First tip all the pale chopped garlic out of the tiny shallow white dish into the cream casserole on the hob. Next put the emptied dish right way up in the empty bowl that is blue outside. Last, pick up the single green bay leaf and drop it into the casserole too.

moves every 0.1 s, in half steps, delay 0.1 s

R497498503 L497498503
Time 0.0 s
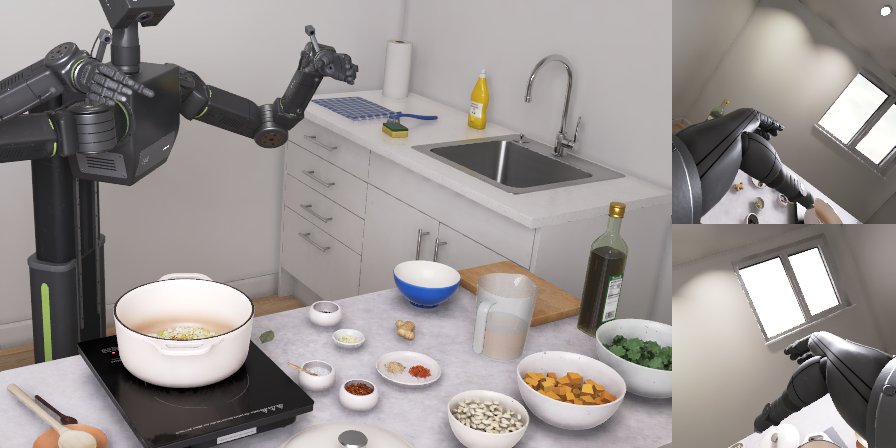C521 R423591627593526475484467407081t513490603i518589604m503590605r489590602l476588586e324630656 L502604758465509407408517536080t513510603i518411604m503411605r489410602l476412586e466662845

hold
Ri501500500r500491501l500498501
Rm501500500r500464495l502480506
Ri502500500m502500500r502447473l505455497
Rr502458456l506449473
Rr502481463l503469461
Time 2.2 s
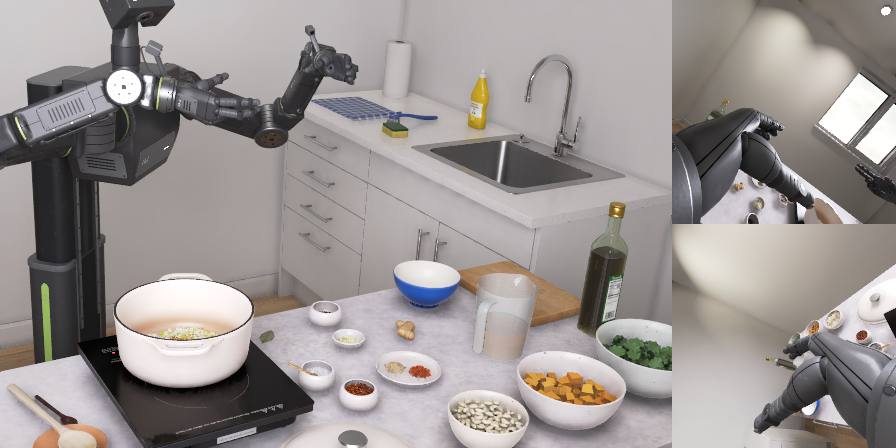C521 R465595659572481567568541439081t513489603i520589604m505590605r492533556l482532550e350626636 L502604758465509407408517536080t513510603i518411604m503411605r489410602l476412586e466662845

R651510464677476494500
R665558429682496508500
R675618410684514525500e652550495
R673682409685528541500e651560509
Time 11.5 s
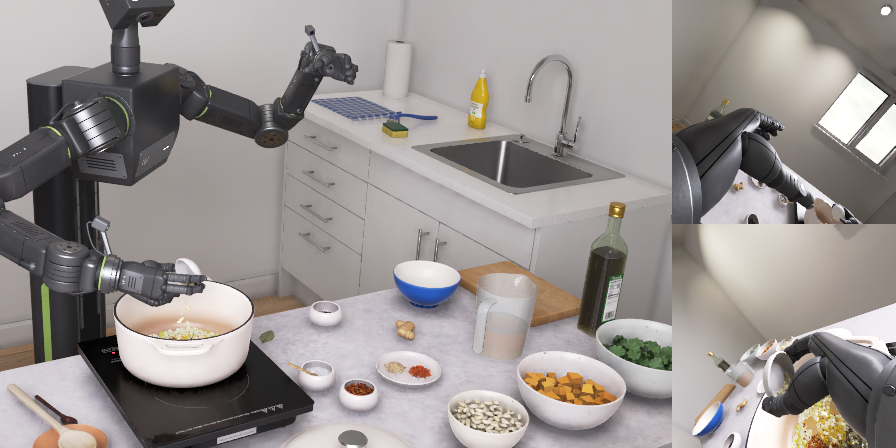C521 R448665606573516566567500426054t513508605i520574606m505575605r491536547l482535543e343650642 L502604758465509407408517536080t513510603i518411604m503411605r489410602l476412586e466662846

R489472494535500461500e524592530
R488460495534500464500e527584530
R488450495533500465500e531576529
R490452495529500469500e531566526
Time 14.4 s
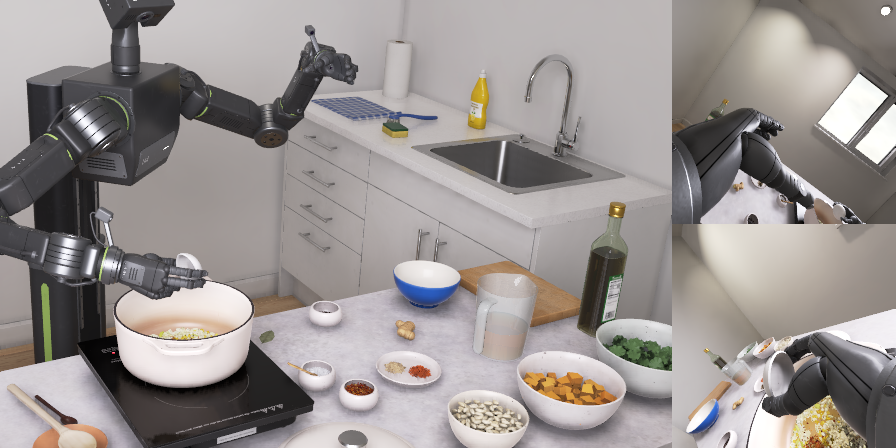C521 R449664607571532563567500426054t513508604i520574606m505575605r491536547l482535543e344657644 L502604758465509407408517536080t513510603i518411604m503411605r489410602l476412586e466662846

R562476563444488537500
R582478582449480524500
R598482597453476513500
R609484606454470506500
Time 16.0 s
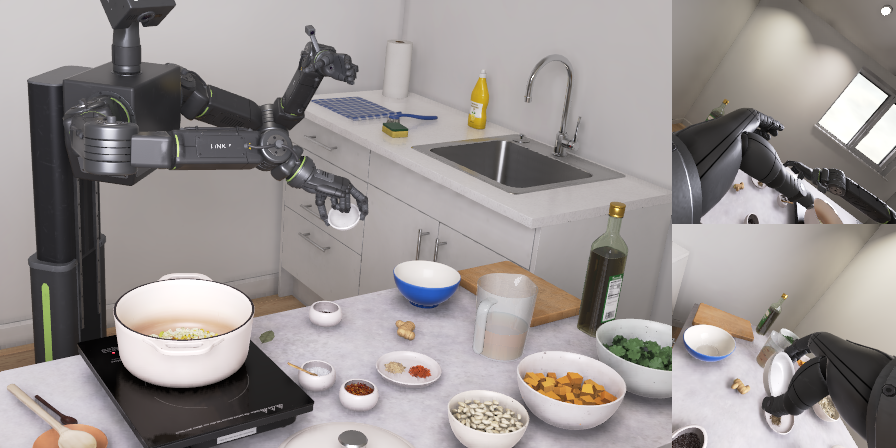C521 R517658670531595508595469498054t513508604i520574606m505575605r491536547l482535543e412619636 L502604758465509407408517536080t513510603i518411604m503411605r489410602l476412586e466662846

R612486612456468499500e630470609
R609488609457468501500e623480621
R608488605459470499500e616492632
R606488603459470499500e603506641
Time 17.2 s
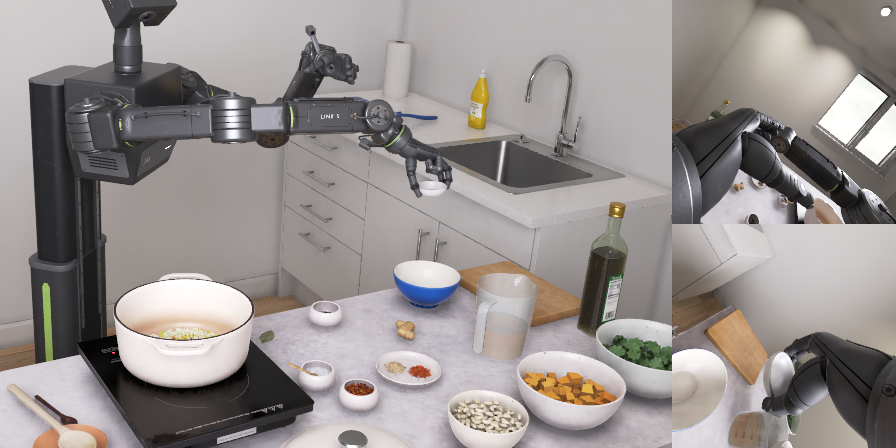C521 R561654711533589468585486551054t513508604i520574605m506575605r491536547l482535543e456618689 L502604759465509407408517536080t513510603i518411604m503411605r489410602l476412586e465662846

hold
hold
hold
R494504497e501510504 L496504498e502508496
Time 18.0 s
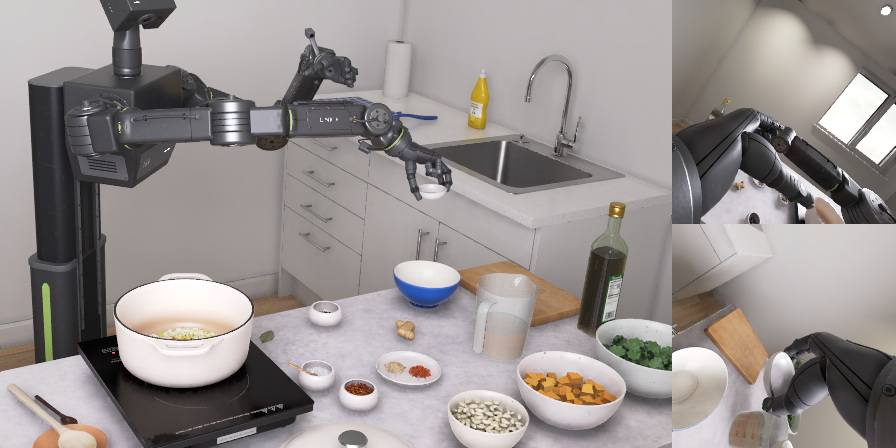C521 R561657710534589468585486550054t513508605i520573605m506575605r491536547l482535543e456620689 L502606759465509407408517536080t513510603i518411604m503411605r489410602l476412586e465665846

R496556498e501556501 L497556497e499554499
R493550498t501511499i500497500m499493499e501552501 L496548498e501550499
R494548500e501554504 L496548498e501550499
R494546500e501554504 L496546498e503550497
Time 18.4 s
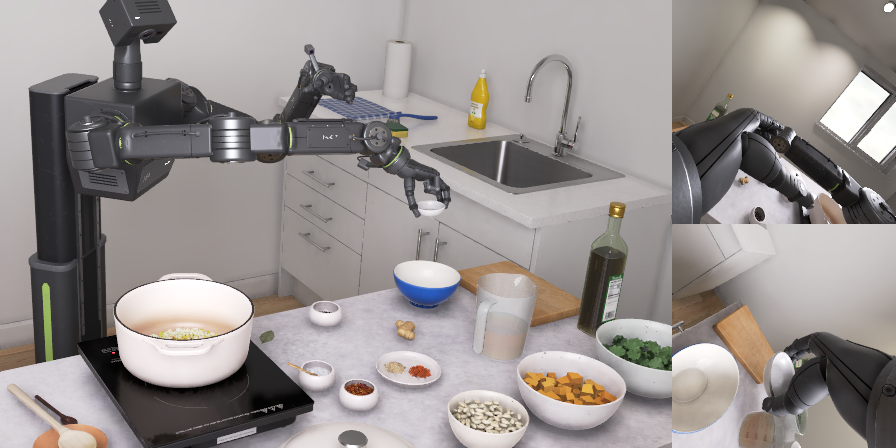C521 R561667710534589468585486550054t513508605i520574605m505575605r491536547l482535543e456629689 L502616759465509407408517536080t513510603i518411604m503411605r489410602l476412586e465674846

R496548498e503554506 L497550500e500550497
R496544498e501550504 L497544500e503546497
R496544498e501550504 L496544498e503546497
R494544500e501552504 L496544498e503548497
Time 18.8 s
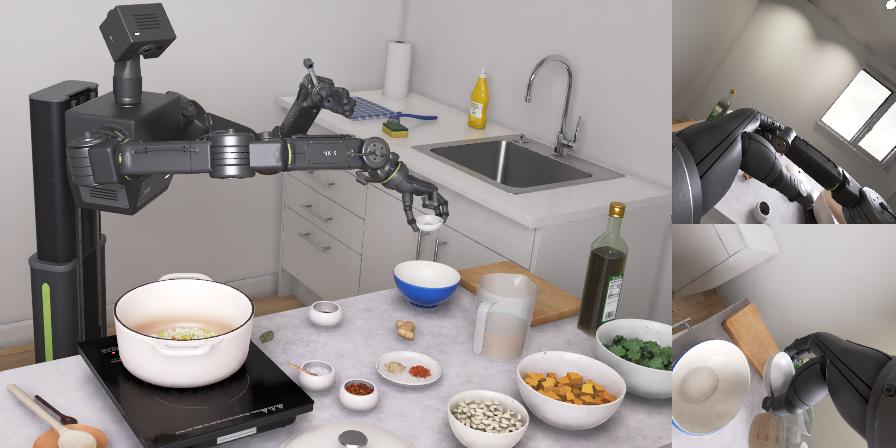C521 R561675710534589468585486550053t513509604i520574605m505575605r491536547l482535543e456638689 L502625759465509407408517536080t513510603i518411604m503411605r489410602l476412586e465682846

R494546500e501554504 L496546498e503550497
R494548500e501554504 L497548497e503550497
R496548498e501554504 L497548497e503550497
R496548498e501554504 L497548497e503550497
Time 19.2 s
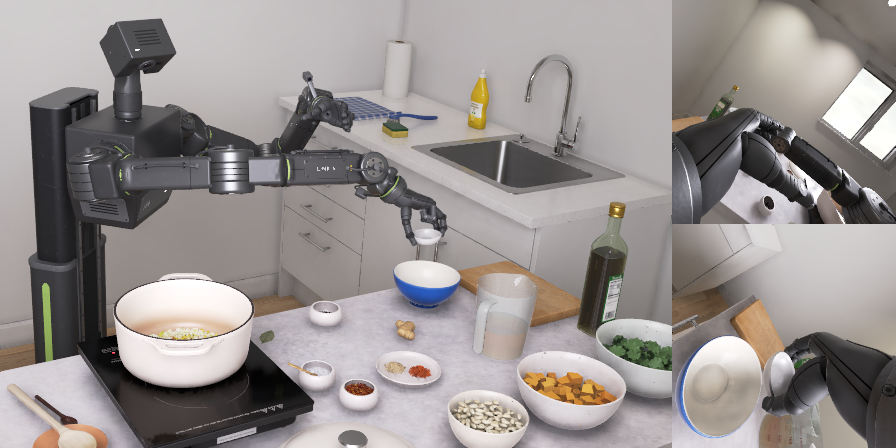C521 R561683710534589468585486550053t513509604i520574605m505575605r491536547l482535543e456646689 L502633759465509407408517536080t513510603i518411604m503411605r489410602l476412586e465690846

R496544498e501554504 L497546500e503550497
R494536500e500550506 L497536500e506544495
R494522500e500534506 L497522500e506530495
R496508498 L496508498
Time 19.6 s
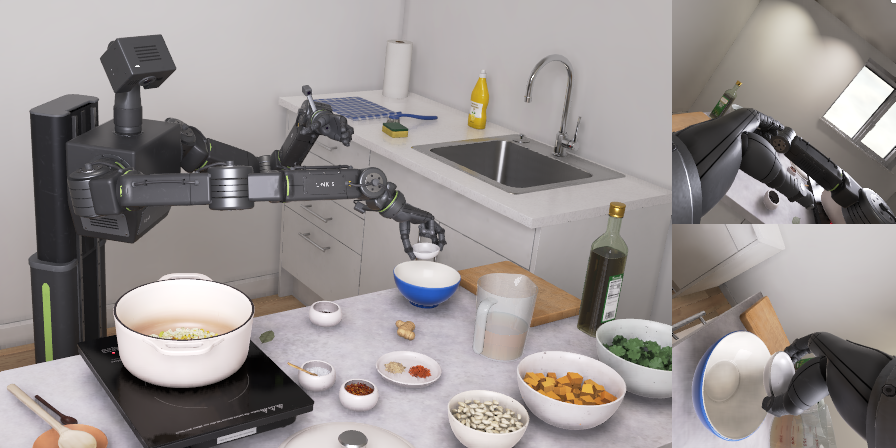C521 R561691710534589468585486550053t513509604i520574605m505575605r491536547l482535543e456654689 L502641759465509407408517536080t513510603i518411604m503411605r489410602l476412586e465699846

hold
Rt500509500m501493499
hold
hold
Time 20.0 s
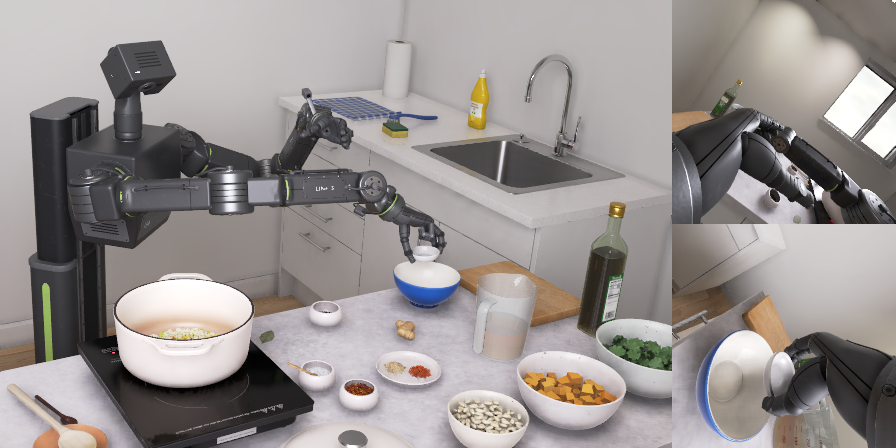C521 R561692710534589468585486550054t513508604i520574605m505575605r491536547l482535543e456656690 L502642759465509407408517536080t513510603i518411604m503411605r489410602l476412586e466700846

R496502498
R497514500500498500500
R500530500499498501500
R504550502498496504500
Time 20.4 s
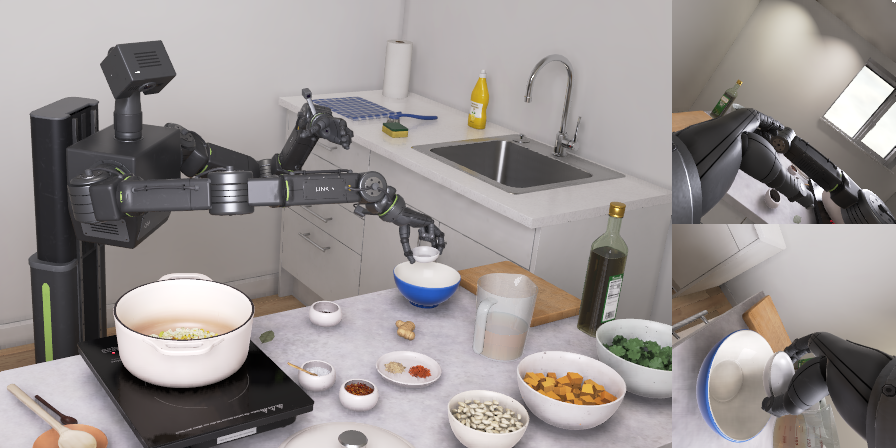C521 R561693710534589468585486551054t513508605i520574605m506575604r491536547l482535543e456657690 L502642759465509407408517536080t513510603i518411604m503411605r489410602l476412586e466700846

R507564502
R507570502497498503500
R504570502499498501500
R499562501
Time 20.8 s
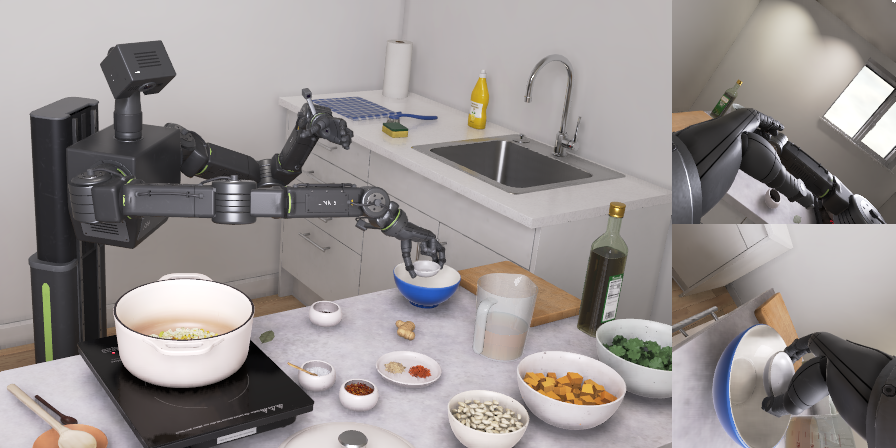C521 R563703711532589468584488552054t513508605i520574605m506575604r491536547l482535543e457663693 L502642759465509407408517536080t513510603i518411604m503411605r489410602l476412586e466700846

R496550501
R494536500
R496522498t500508500i499498500m500495500
R494512500t500503500i500499500m500498500
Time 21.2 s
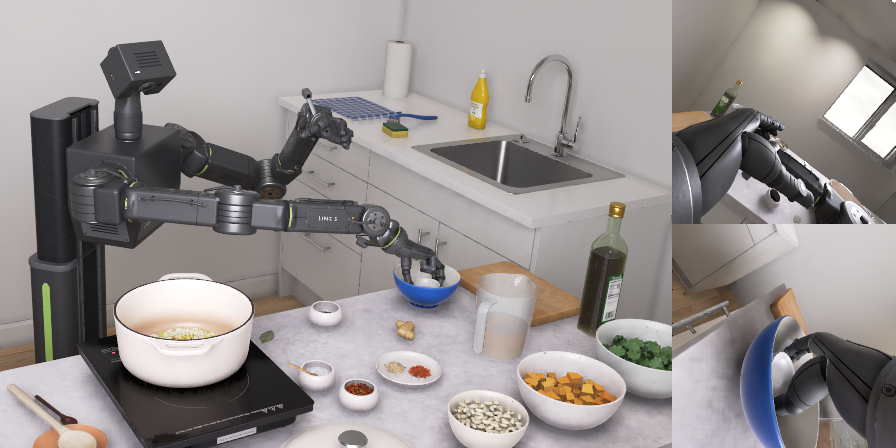C521 R564713711532589468584489553054t513508605i520574605m506575604r491536547l482535543e458669696 L502642759465509407408517536080t513510603i518411604m503411605r489410602l476412586e466700846

Rt500499500i500501500m500501500
R493498498t500499500i500501500m500501500
Rt500498500i500502500m500502500
Rt500497500i500503500m500502500
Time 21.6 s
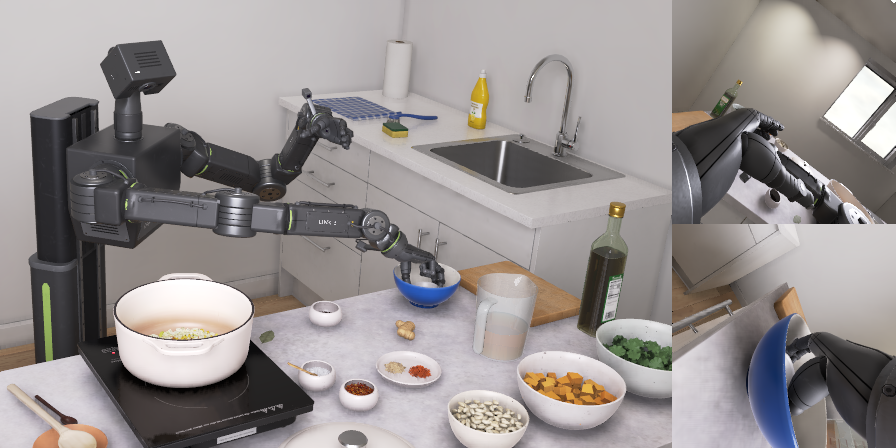C521 R564714711532589468584489553057t513507605i520575605m506577605r491536547l482535543e458670696 L502642759465509407408517536080t513510603i518411604m503411605r489410602l476412586e465700846

Rt500492500i500506500m500505500r500499501l500499501
Rt500487500i500507500m500507500r500500503l500500502
Rt500486499r500499504l500499503
Rt500486498m499501500l501497504
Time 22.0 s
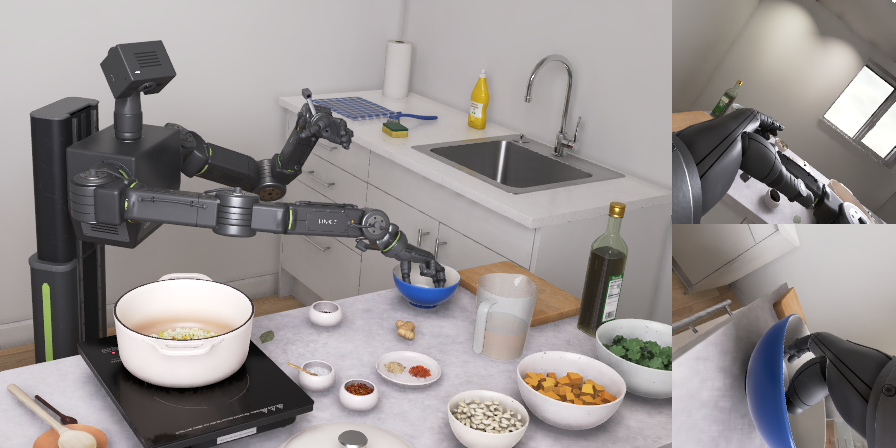C521 R564714711532589468584489553065t512504605i520580605m506582605r491536548l481535544e458670696 L502642759465509407408517536080t513510603i518411604m503411605r489410602l476412586e465700846

R494502497t501486497r501498504l501498504
Rt501485496r500499504l500500502
R494500497t502485496i500504499r500499503l500500502
R494498497t502485496i500505499
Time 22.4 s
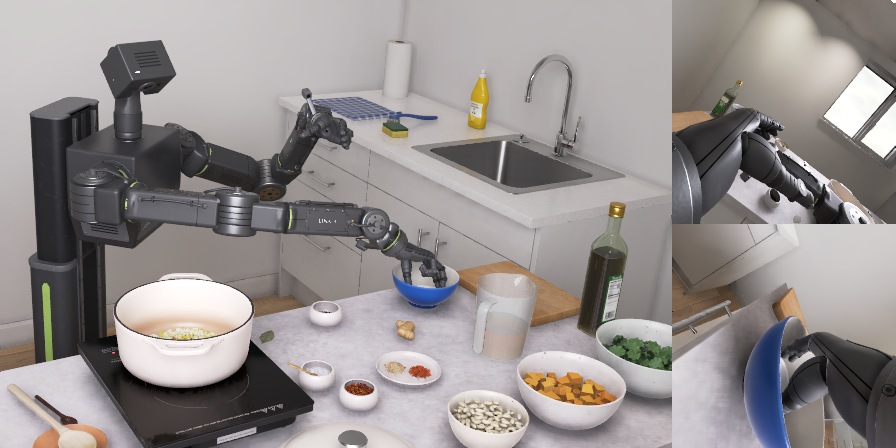C521 R564714711532589468584489553069t511501606i520580606m505583605r492534554l482533548e458670696 L502642759465509407408517536080t513510603i518411604m503411605r489410602l476412586e466700846

R494494497t502485496r500500501
R493492495t503486496i501505499l501500501
R493490495
R493488498
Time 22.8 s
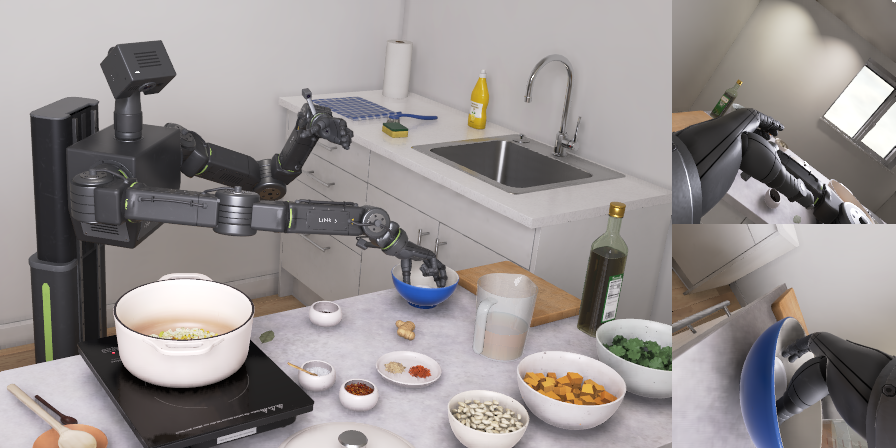C521 R564713711532589468584489553077t512493604i519583605m505583605r492534555l482532550e458669696 L502642759465509407408517536080t513510603i518411604m503411605r489410602l476412586e466700846

R493488498t502494498
R494490500t502497499i501500500
Rt502500500i500498500
Rt501503501i500497500
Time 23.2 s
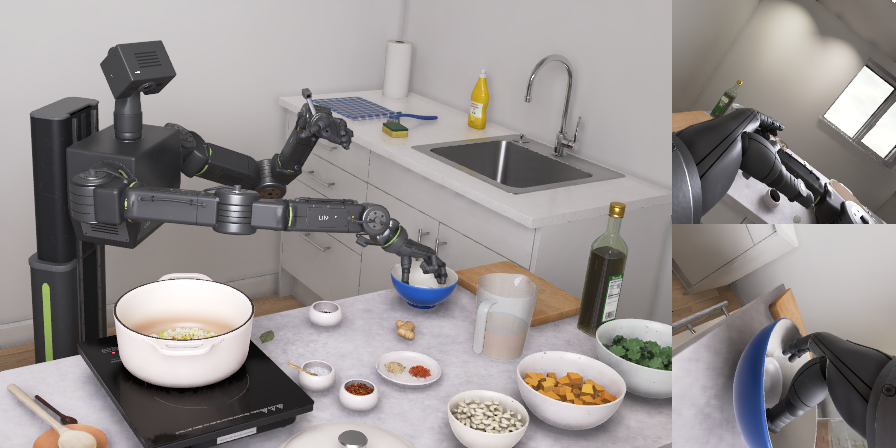C521 R563711711532589468584489553081t514486602i520586605m505583605r492534555l482533550e458668695 L502642759465509407408517536080t513510603i518411604m503411605r489410602l476412586e466700846

Rt498508502
Rt498508502
hold
Rt499503501i500500501
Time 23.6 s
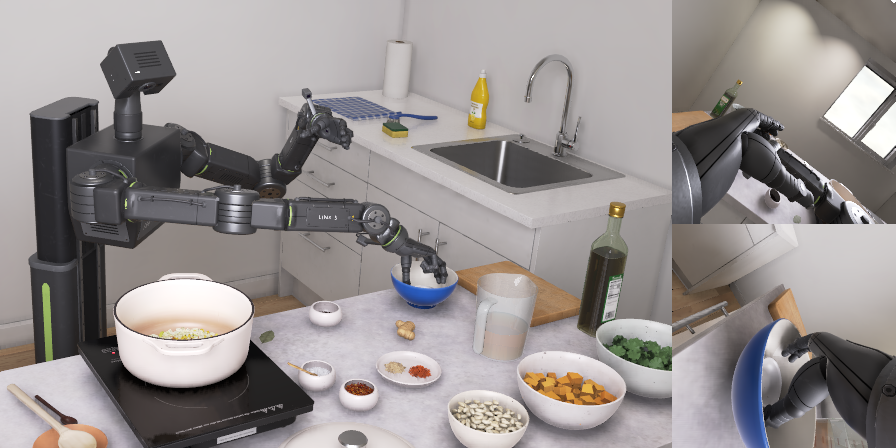C521 R564711711532589468584489553077t513493604i520582605m505583605r492534555l482533550e458668696 L502642759465509407408517536080t513510603i518411604m503411605r489410602l476412586e465700846

R492498497
R489498497
hold
hold
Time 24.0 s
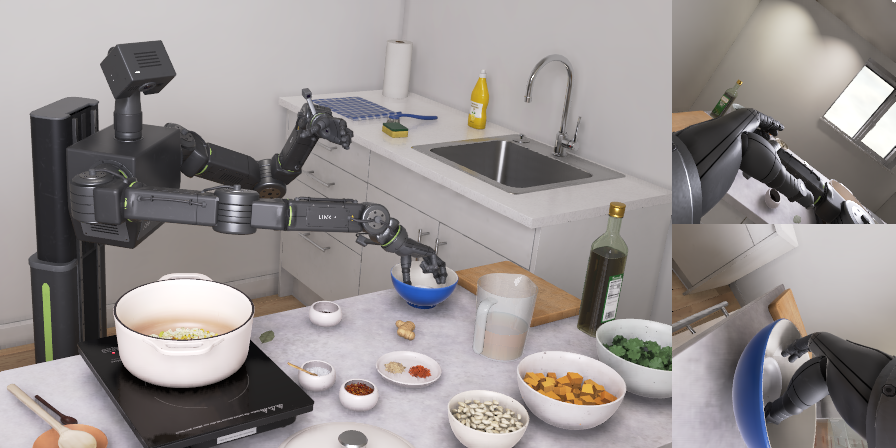C521 R563711711532589468584489553075t513496605i520583606m505583605r492534555l482533550e458668695 L502642759465509407408517536080t513510603i518411604m503411605r489410602l476412586e465700846

hold
hold
hold
R496490498e501490510 L497490497e501490499
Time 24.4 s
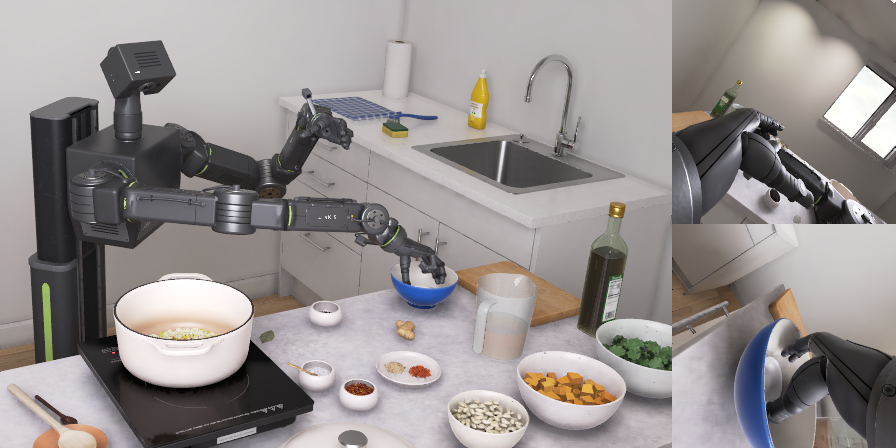C521 R563711711532589468584489553074t513496605i520583606m505583605r492534555l482533550e458668694 L502642759465509407408517536080t513510603i518411604m503411605r489410602l476412586e466700846

R496476498e501476510 L497476497e501478499
R496458498e501462507 L496460498e501462499
R493446498e501454504 L496446498e503450497
R493436498e501448504 L496436498e506442495
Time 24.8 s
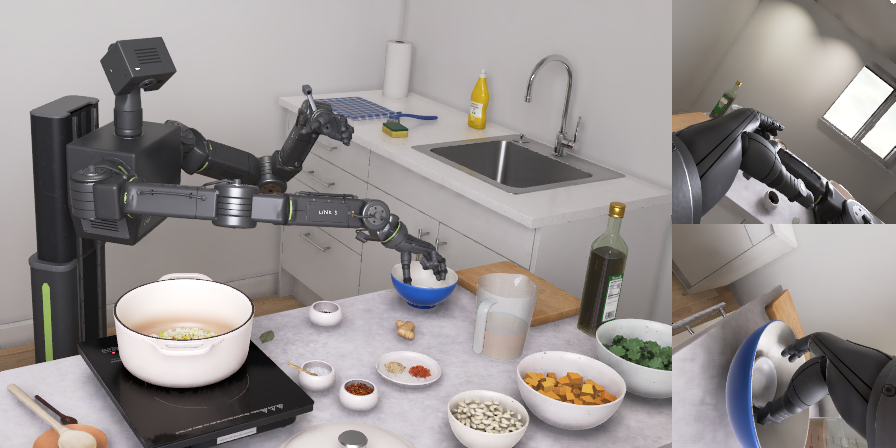C521 R563708711532589468584489553074t513496605i520583606m505583605r492534555l482533550e458664694 L502639759465509407408517536080t513510603i518411604m503411605r489410602l476412586e466697846

R493436498e501448504 L497436497e506442495
R494442500e500450506 L497442497e504446496
R494448500e501454507 L496448498e500452497
R494450500e501454507 L497450500e500452497
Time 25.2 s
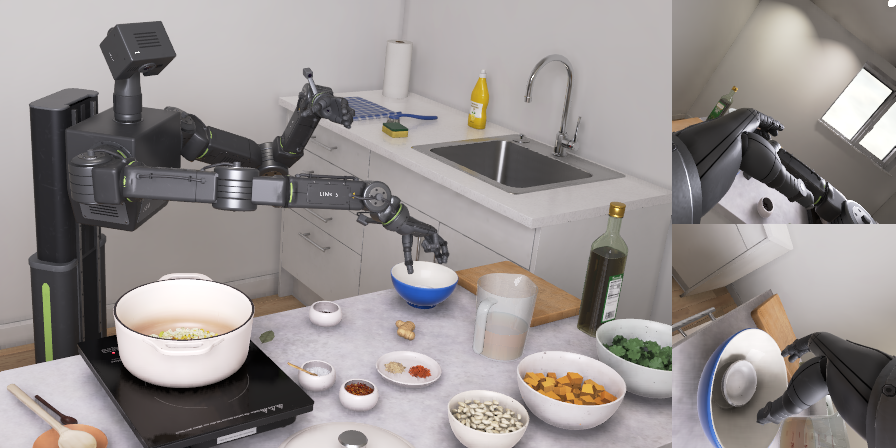C521 R563697711532589468584489553074t513496605i520583606m505583605r492534555l482533550e458654694 L502628759465509407408517536080t513510603i518411604m503411605r489410602l476412586e466687845

R494448497e501454504 L497448500e500452497
R494448497e501454504 L496448498e500450497
R494444497e501452504 L496444498e500446497
R493444498e501450507 L497444497e500446497
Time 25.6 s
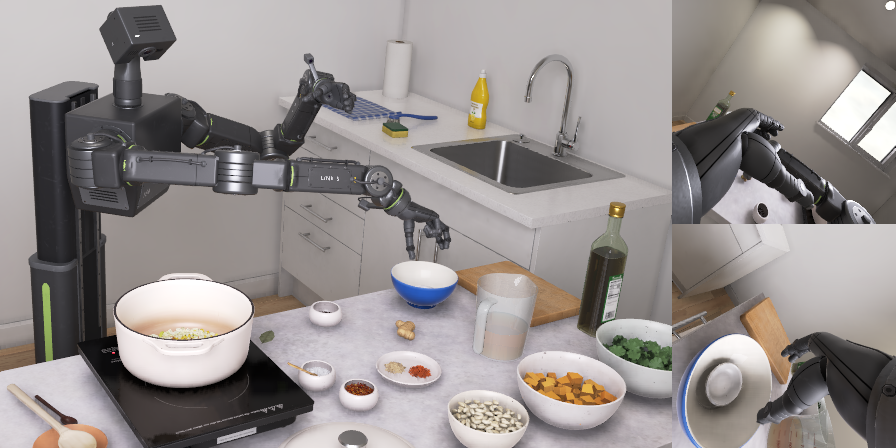C521 R563688711532589468584489553074t513496605i520583606m505583605r492534555l482533550e458645694 L502620759465509407408517536080t513510603i518411604m503411605r489410602l476412586e466679845

R493442498e501448507 L497444497e501444499
R494448500500500500500e501452507 L496448498e501450499
R494450500e501456507 L496450498e500452497
R494456500e501458507 L496456498e497456497
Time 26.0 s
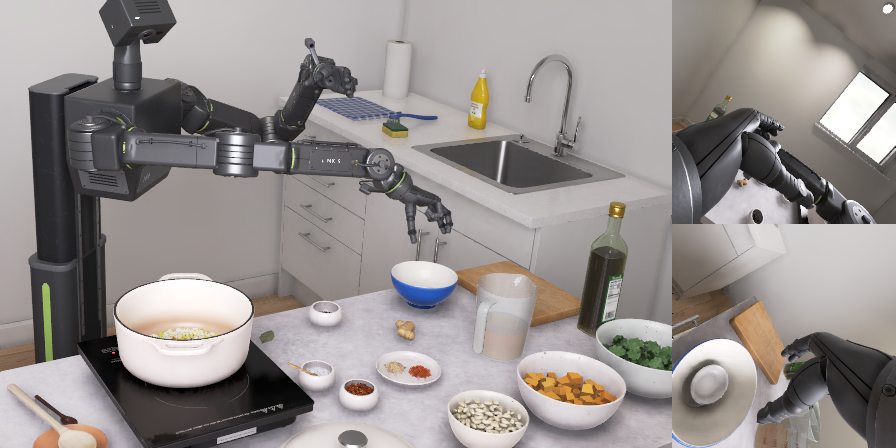C521 R563679711532589468584489553074t513496605i520583606m505583605r492534555l482533550e458636694 L502610759465509407408517536080t513510603i518411604m503411605r489410602l476412586e466669845

R493464498e501464504 L497464497e496462498
R493478498
hold
hold
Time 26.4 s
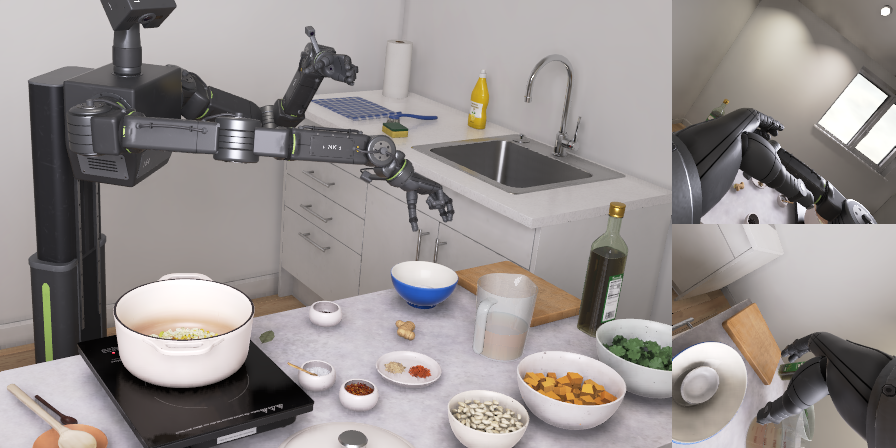C521 R563673711532589468584489553074t513496605i520583606m505583605r492534555l482533550e458629694 L502604759465509407408517536080t513510603i518411604m503411605r489410602l476412586e466662846

hold
L496496498
Rt500499500i498502500m500490500
Rt500497499i496504499m499472491
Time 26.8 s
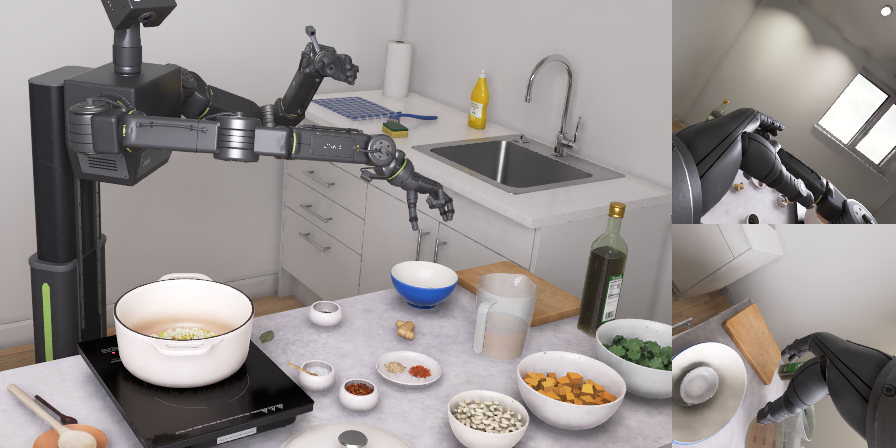C521 R563673711532589468584489553074t513496605i520583606m505583605r492534555l482533550e458629694 L502604759465509407408517536080t513510603i518411604m503411605r489410602l476412586e466662846

Rt500495499i494505498m499459472
Rt500495499i494504498m500466461
Rt500496499m501483470
Rm500496486
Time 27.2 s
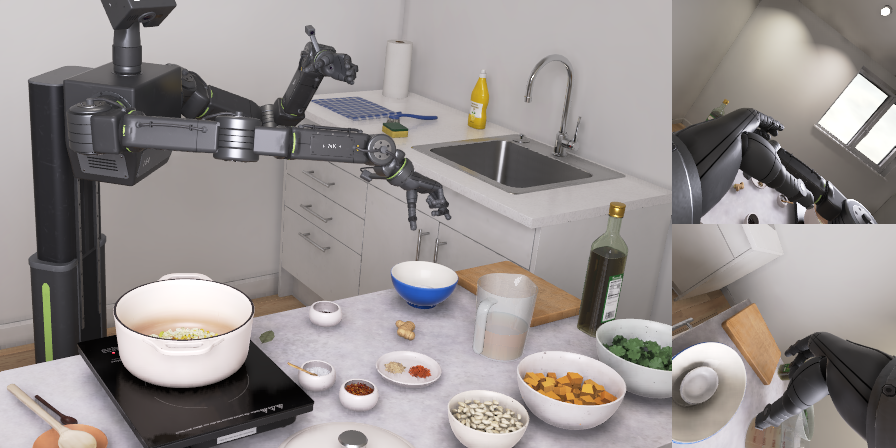C521 R563673711532589468584489553061t512491604i514588604m504541578r492534555l482533550e458629694 L502604759465509407408517536080t513510603i518411604m503411605r489410602l476412586e466662846

Rm501499495
hold
hold
hold
hold
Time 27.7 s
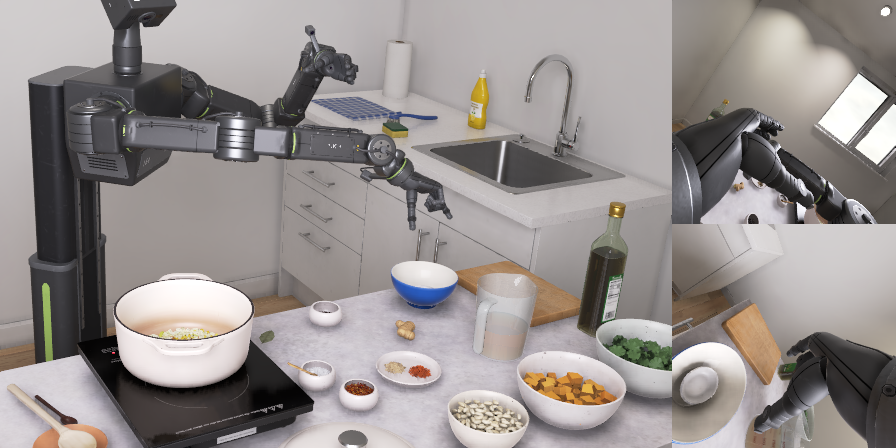C521 R563673711532589468584489553061t512489603i512589604m505536563r492534555l482533550e458629694 L502604759465509407408517536080t513510603i518411604m503411605r489410602l476412586e466662846

hold
hold
hold
hold
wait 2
